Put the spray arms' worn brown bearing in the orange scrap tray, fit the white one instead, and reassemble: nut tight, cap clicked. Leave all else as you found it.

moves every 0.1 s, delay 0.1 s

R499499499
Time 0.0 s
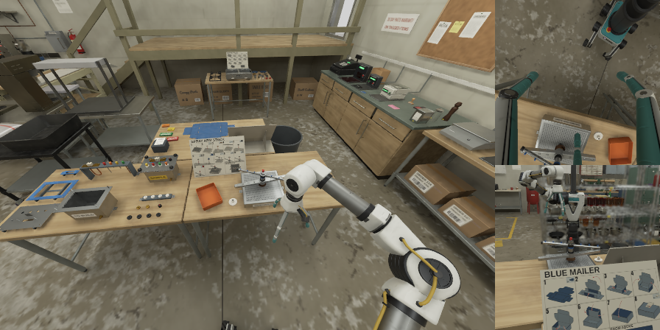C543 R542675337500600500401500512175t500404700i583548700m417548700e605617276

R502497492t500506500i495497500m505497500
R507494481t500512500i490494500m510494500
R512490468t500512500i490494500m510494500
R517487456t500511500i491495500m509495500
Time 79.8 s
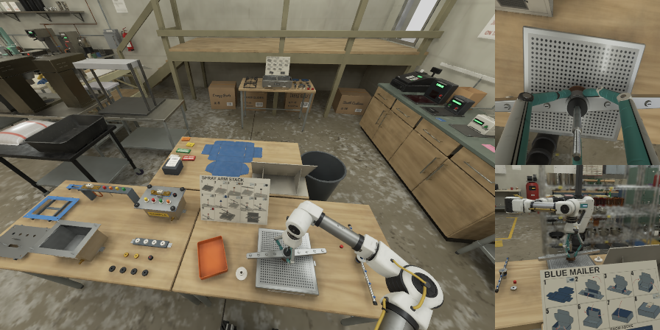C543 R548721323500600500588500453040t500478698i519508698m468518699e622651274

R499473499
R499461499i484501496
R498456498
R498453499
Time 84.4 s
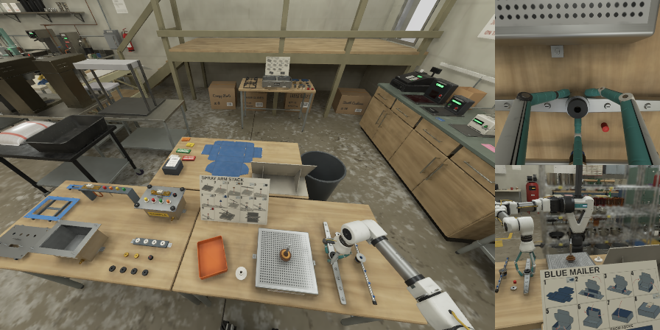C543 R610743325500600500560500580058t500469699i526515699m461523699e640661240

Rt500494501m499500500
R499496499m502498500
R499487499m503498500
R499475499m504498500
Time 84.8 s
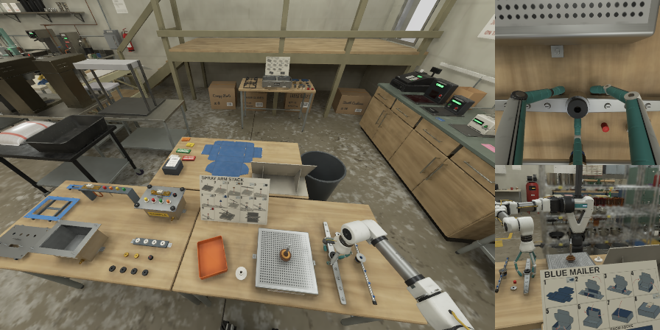C543 R611742324500600500560500580066t500463700i532518700m461523699e640661240

R499462499i501500500m504498500
R499455499m504497500
R499456499m504497500
R499464499
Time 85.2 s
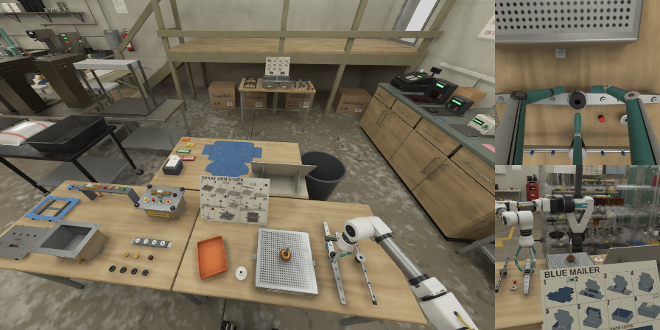C543 R611731325500600500560500580063t500463700i532518700m466520699e640659240

R499476500
hold
hold
R499497499
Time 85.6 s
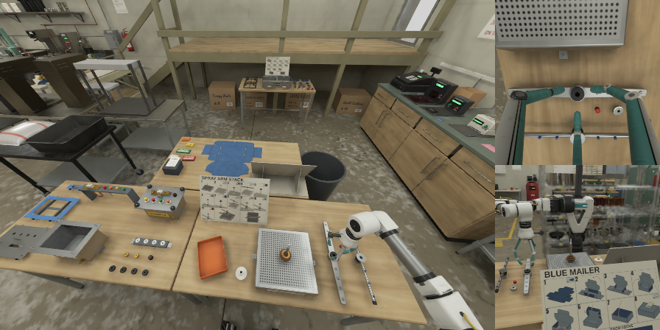C543 R611724325500600500560500580061t500463700i532518700m468519700e640657240

hold
hold
Rt500499500
Rt500491502i508505502m493504502
Rt500472504i524514504m476514504
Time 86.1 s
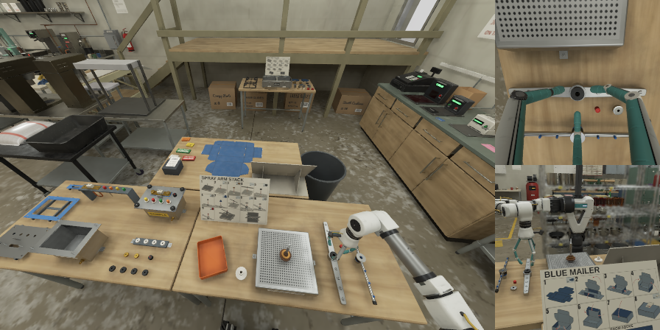C543 R611724325500600500560500580074t500456701i538521701m463521701e640657240

Rt500458502i539523502m460523502
Rt500459498i540523497m460523497
Rt500471496i526515496m474515496
hold
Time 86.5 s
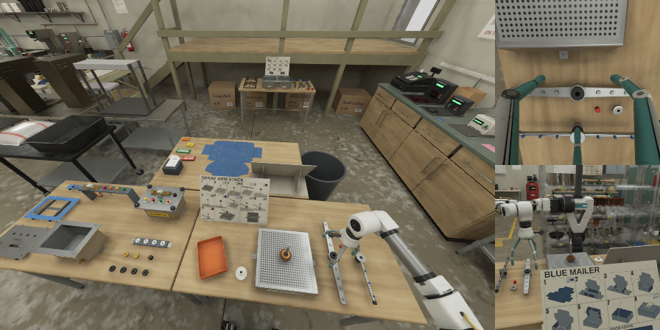C543 R611724325500600500560500580172t500409701i581546701m419546700e640657240

Ri503502499m497502499
hold
R499496499t500502500i498499500m503499500
R498484499t500508500i493496500m507496500
R498468499t500511500i490494500m510494500
